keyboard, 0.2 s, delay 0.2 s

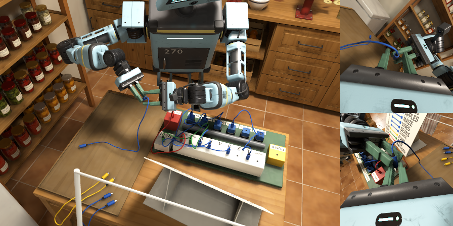R -108 795 823, 57 52 -63, -74 0 -67, 13. L -91 780 806, -97 20 11, -2 -58 82, 34. Base. Camera 1023, 1 73 68, 100 -1 0

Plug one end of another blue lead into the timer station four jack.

R> x13 L> r1 x34
